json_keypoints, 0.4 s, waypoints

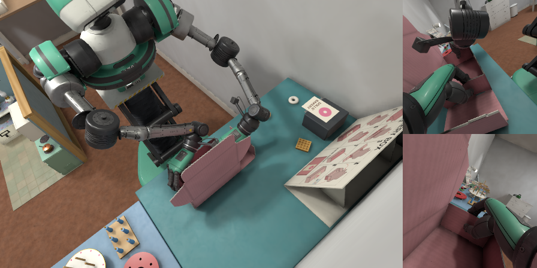R 513 -104 796, 34 -43 -84, 9 -87 48, 14, tips 16 36 124, 24 66 125, 6 63 124, -11 45 63, -21 40 56. L 490 106 777, -21 -24 -95, -2 97 -24, 0, tips 11 -42 122, 25 -51 126, 5 -53 126, -10 -43 56, -22 -42 50. Camera 921 -145 1633, -53 23 -82, 60 78 -17
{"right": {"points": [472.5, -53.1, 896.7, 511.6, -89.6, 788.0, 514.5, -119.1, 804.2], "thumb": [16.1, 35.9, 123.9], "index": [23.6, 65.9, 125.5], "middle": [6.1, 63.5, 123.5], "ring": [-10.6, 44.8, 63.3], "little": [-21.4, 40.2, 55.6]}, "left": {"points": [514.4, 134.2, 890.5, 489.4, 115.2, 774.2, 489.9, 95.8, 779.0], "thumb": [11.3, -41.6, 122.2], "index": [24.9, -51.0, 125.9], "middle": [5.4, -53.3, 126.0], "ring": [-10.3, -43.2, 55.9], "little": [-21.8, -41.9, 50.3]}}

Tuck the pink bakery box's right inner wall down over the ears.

{"right": {"points": [472.3, -67.9, 891.1, 512.7, -93.5, 780.0, 515.2, -122.5, 792.0], "thumb": [16.4, 35.5, 123.8], "index": [23.8, 67.0, 125.6], "middle": [6.2, 64.3, 123.7], "ring": [-11.0, 45.0, 64.2], "little": [-20.5, 39.3, 56.0]}, "left": {"points": [516.8, 134.0, 885.7, 488.9, 115.0, 770.1, 489.5, 95.6, 774.9], "thumb": [18.4, -69.6, 108.2], "index": [19.8, -36.1, 118.9], "middle": [4.4, -34.3, 114.0], "ring": [-10.7, -42.4, 56.0], "little": [-21.5, -41.9, 50.6]}}
